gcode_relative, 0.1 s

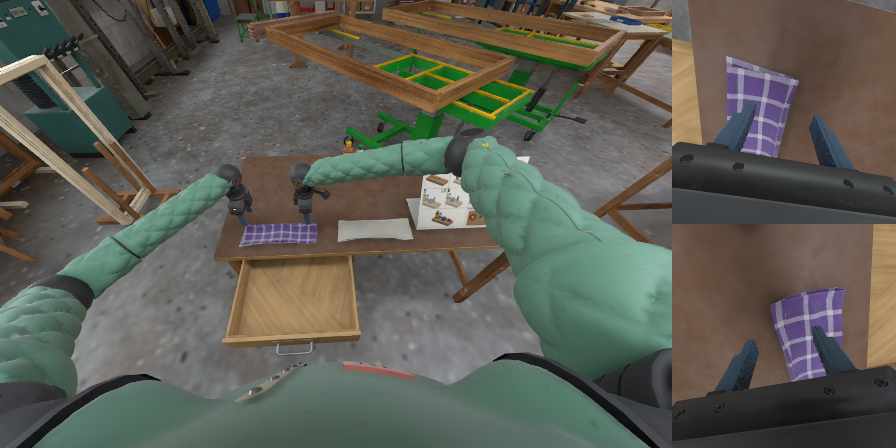R 752 86 924, -1 0 -100, -100 1 1, 65. L 755 339 924, -1 0 -100, 100 -2 -1, 65. Base. Head -3 52. Camera 141 1 1640, 61 -3 -79, -5 -100 0

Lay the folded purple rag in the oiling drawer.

T1 G91 G1 X-1.5 Y-0.2 Z-15.0 A0.0 B1.1 C0.0 S64.8
T2 G91 G1 X-3.0 Y-1.3 Z-14.6 A0.0 B1.1 C0.2 S65.2
